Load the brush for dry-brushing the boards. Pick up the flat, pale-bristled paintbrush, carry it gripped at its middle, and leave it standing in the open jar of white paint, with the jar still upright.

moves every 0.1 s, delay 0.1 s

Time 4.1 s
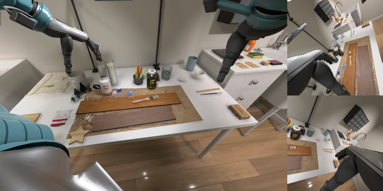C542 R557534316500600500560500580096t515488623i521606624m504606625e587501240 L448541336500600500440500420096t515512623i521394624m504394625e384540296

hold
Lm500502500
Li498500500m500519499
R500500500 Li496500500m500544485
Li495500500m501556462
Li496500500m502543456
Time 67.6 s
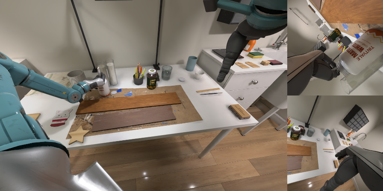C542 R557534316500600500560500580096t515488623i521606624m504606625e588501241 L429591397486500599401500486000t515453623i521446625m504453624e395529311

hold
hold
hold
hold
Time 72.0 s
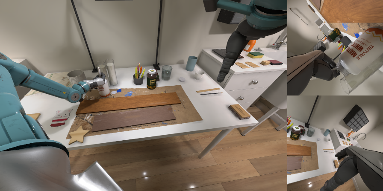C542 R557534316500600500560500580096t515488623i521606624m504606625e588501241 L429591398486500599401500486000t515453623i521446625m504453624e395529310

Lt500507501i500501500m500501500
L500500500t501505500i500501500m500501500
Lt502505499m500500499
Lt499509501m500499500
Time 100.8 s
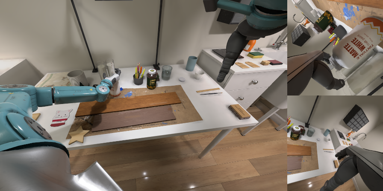C542 R557534316500600500560500580096t515488623i521606624m504606625e587501241 L442591404445500584416500445066t515483625i523402625m504402626e397559309

Li501490497m500489498
Li501490497m500489498
Li501490496m500489497
Li501490496m500489497
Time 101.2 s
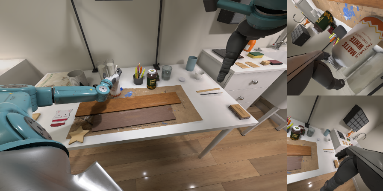C542 R557534316500600500560500580096t515488623i521606624m504606625e587501241 L442591404445500584416500445079t515483625i524390621m504388624e397559309

Li501491495m500490496
Li500491495m500490496
Li500494496m500490495
Li500493495m500490495
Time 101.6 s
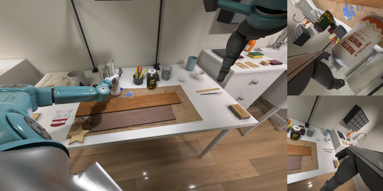C542 R557534316500600500560500580096t515488623i521606624m504606625e587501241 L442591404445500584416500445091t515483625i525378616m504375620e397559309

Li501494496m500490494
Li501494495m501491494
Li501494495m501492495
Li500497497
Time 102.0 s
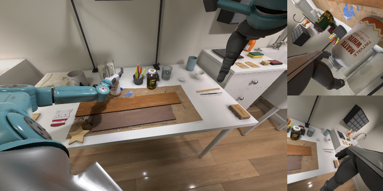C542 R557534316500600500560500580096t515488623i521606624m504606625e587501241 L442591404445500584416500445096t515483625i525370610m504363613e397559309

Li500494495m500496498
Li500494495m500497498
Li501495495m500497498
Li501497497m500497498
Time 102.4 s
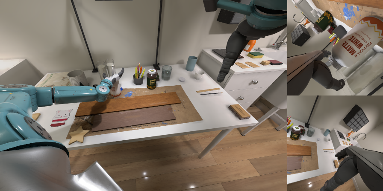C542 R557534316500600500560500580096t515488623i521606624m504606625e587501241 L442591404445500584416500445096t515483625i526363605m505357610e397559309

Li501497497
Lm500497499
Lm500497499
Li500497497m500497498
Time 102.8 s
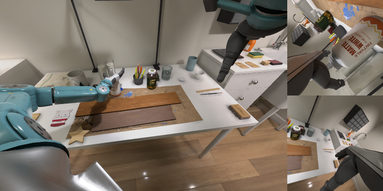C542 R557534316500600500560500580096t515488623i521606624m504606625e587501241 L442591404445500584416500445096t515483625i527360601m505353607e397559309

Li500497497m500495496
Li500497496m500496495
hold
Lm500497497
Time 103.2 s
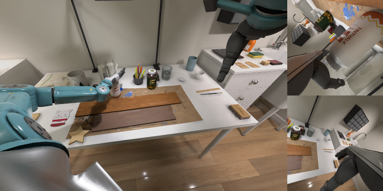C542 R557534316500600500560500580096t515488623i521606624m504606625e587501241 L442591404445500584416500445096t515483625i527357598m505347603e397559309

Li500501500m500497496
Li500501501
Lm500497496
hold
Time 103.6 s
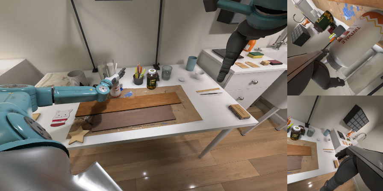C542 R557534316500600500560500580096t515488623i521606624m504606625e587501241 L442591404445500584416500445096t515483625i527357597m505347603e397559309

hold
Lm500497496
Lm500497496
Lm500497496
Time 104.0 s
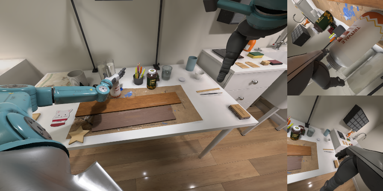C542 R557534316500600500560500580096t515488623i521606624m504606625e587501241 L442591404445500584416500445096t515483625i527357597m505346602e397559309

Lm500497496
hold
hold
hold
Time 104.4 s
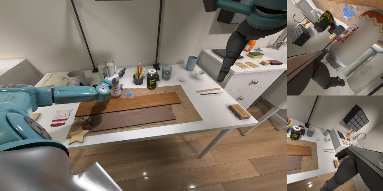C542 R557534316500600500560500580096t515488623i521606624m504606625e587501241 L442591404445500584416500445096t515483625i527357597m505344599e397559309

hold
hold
hold
hold
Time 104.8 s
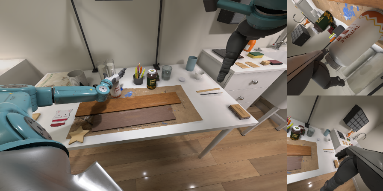C542 R557534316500600500560500580096t515488623i521606624m504606625e587501241 L442591404445500584416500445096t515483625i527357597m505344599e397559309

hold
hold
hold
hold
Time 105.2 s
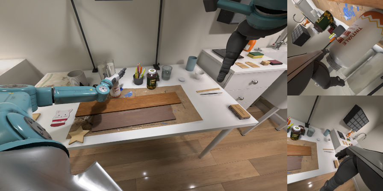C542 R557534316500600500560500580096t515488623i521606624m504606625e587501241 L442591404445500584416500445096t515483625i527357597m505344599e397559309

hold
hold
hold
hold
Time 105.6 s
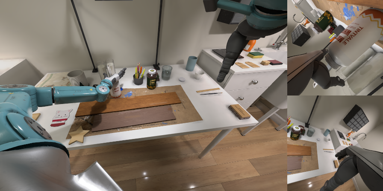C542 R557534316500600500560500580096t515488623i521606624m504606625e587501241 L442591404445500584416500445096t515483625i527357597m505344599e397559309

hold
L497499492500498500500
L494498485500496500500
L492498482501496500500
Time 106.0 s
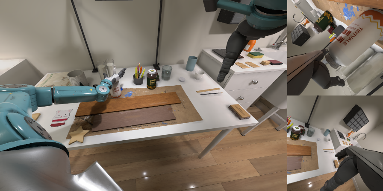C542 R557534316500600500560500580096t515488623i521606624m504606625e587501241 L442591403445500583417500445096t515483625i527357597m505344599e397558309

L492498482501496500500
L492498482500495500500
L492498482500495500500
L492498482500496500500
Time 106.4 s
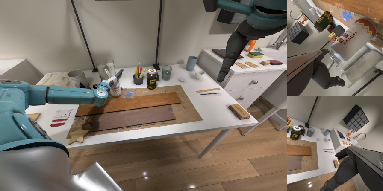C542 R557534316500600500560500580096t515488623i521606624m504606625e588501241 L438590395440500580420500440096t515483625i527357597m505344599e394553308

L492498484500496500500
L491498492
L491499499
L491500503
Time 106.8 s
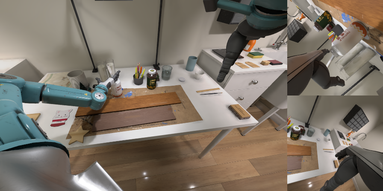C542 R557534316500600500560500580096t515488623i521606624m504606625e587501241 L435590389436500577423500436096t515483625i527357597m505344599e393548308

L492500503
L495501502
L498500501
hold
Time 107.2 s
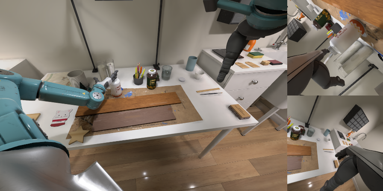C542 R556534316500600500560500580096t515488623i521606624m504606625e587501241 L431590390436500577423500436096t515483625i527357597m505344599e393545309

hold
hold
hold
hold
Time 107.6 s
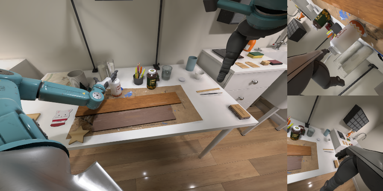C542 R556534316500600500560500580096t515488623i521606624m504606625e587501241 L431590390436500577423500436096t515483625i527356597m505344599e393545309

hold
L499500505
L498500509
L498500512
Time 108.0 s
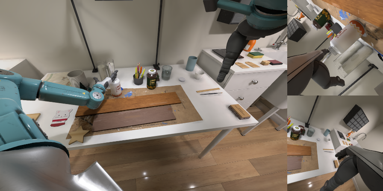C542 R557534316500600500560500580096t515488623i521606624m504606625e587501241 L431590391436500577423500436096t515483625i527357597m505344599e393545309

L498500512
L498500511
L498500510500500501500
L499500507
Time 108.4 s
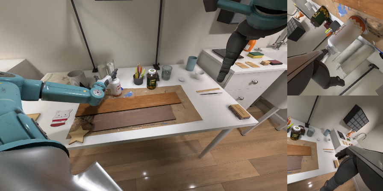C542 R557534316500600500560500580096t515488623i521606624m504606625e587501241 L430590396436500577423500436096t515483625i527356597m505344599e393547309

hold
hold
hold
hold
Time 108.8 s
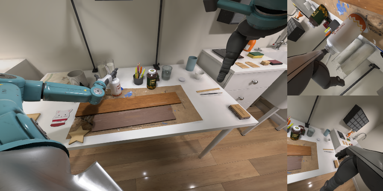C542 R557534316500600500560500580096t515488623i521606624m504606625e587501241 L430590397436499576424500436096t515483625i527357597m505344599e394549309

hold
hold
hold
hold
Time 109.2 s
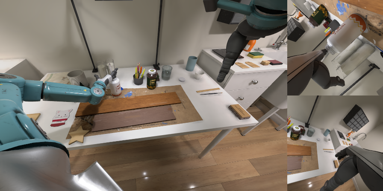C542 R557534316500600500560500580096t515488623i521606624m504606625e587501241 L430590397436499577423500436096t515483625i527357597m505344599e394549309

hold
hold
hold
L499500501
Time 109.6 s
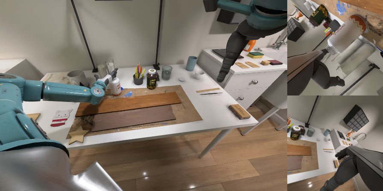C542 R556534316500600500560500580096t515488623i521606624m504606625e587501241 L430590397436499576424500436096t515483625i527357597m505344599e394549309

L499500502
L499500503500500499500
L499500503
L498500503
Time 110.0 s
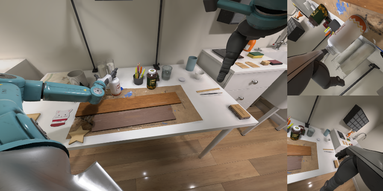C542 R557534316500600500560500580096t515488623i521606624m504606625e587501241 L430590398436500576424500436096t515483625i527356597m505344599e394549309

L498500503
hold
hold
hold
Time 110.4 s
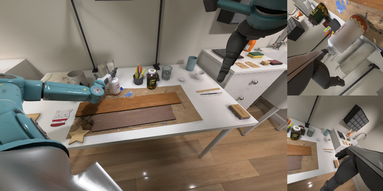C542 R557534316500600500560500580096t515488623i521606624m504606625e588501241 L429590399436500577423500436096t515483625i527357597m505344599e394549309

L500500500
hold
hold
hold
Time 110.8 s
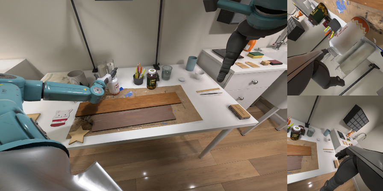C542 R557534316500600500560500580096t515488623i521606624m504606625e588501241 L429590399436500577423500436096t515483625i527357597m505344599e394549309

hold
hold
hold
hold
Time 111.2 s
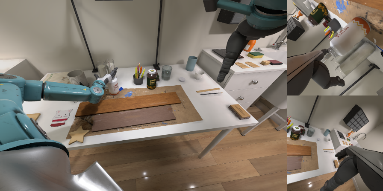C542 R557534316500600500560500580096t515488623i521606624m504606625e587501241 L429590399436500576424500436096t515483625i527357597m505344599e394549309

hold
hold
L497500502
L494500504
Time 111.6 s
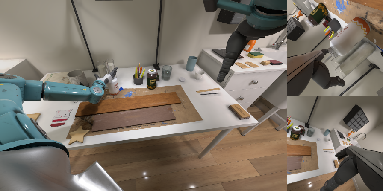C542 R557534316500600500560500580096t515488623i521606624m504606625e587501241 L429590399436500576424500436096t515483625i527357597m505344599e394549309

L492500505
L492500505
L492500504499500500500
L492500504
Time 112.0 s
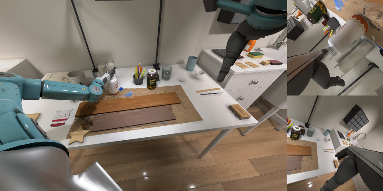C542 R557534316500600500560500580096t515488623i521606624m504606625e588501241 L426590401436500577423500436096t515483625i527357597m505344599e393547309

L495500503
hold
hold
hold
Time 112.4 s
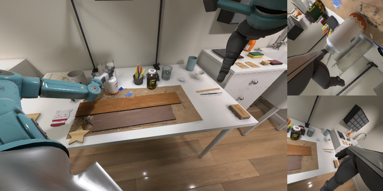C542 R557534316500600500560500580096t515488623i521606624m504606625e588501241 L424590402436500576424500436096t515483625i527357597m505344599e393546309

hold
hold
hold
hold
